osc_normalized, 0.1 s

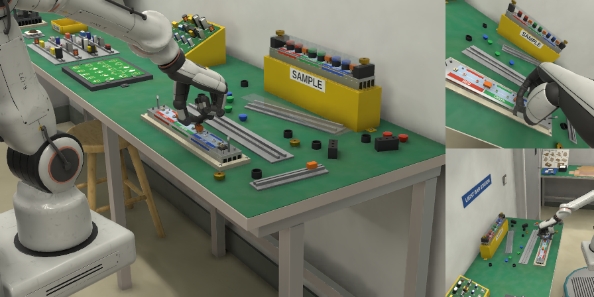R 500 27 52, 3 8 -100, 96 -26 1, 0, tips 24 56 155, 27 74 157, 9 62 100, -14 57 88, -30 56 80. Base. Camera -604 -1176 688, 64 66 -39, 71 -71 -3

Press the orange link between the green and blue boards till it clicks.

[0.000, 0.000, 0.000, 0.000, 0.000, 0.000, 1.00, 0.000, 0.000, 0.000, 0.000, 0.000, 0.000, 0.000, 0.000, 0.000, -0.003, 0.002, -0.008, 0.000, 0.000, 0.000, 0.000, 0.000, 0.000]
